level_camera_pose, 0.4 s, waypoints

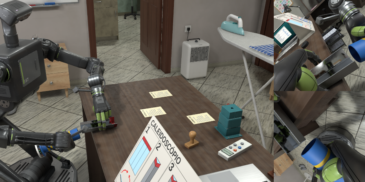R -344 806 1183, -42 3 91, 27 96 9, 14, tips 16 32 122, 21 62 124, 4 61 122, -12 59 119, -27 72 109. L -178 773 1211, 7 98 -19, -31 20 93, 74, tips 16 2 124, 23 -87 126, 6 -88 126, -10 -41 66, -21 -39 59. Base. Camera 796, 0 44 90, 100 0 0
R414702546458503591527596509014t500500500i500500500m500500500r500500500l500500500 L456693553507598481469520593074t500500500i500500500m500500500r500500500l500500500 B500500500

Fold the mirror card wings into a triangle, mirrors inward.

R414701546458503591527596509000t503518494i499488497r500498499l501498500 L456693553508598480469521593065t499491501i501505500m500506500l500500499
